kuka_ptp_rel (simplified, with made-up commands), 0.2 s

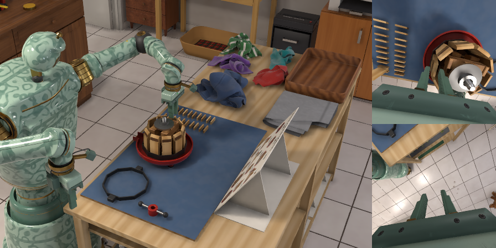R joints 144 52 -114 81 -114 129 -93, 536 -371 293, 0 1 -100, 95 -30 0, 34. L joints 129 65 -108 108 -115 112 5, 487 345 160, 0 0 -100, 1 -100 0, 22. Torso joints 218. Base. Camera 1311 -1154 1297, -37 73 -57, 89 46 1

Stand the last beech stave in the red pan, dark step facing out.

R: PTP_REL {A1 0.07, A2 0.04, A3 0.01, A4 0.13, A5 -0.02, A6 0.04, A7 0.06}
L: PTP_REL {A1 1.88, A2 2.12, A3 0.02, A4 0.24, A5 -0.98, A6 2.79, A7 2.00}
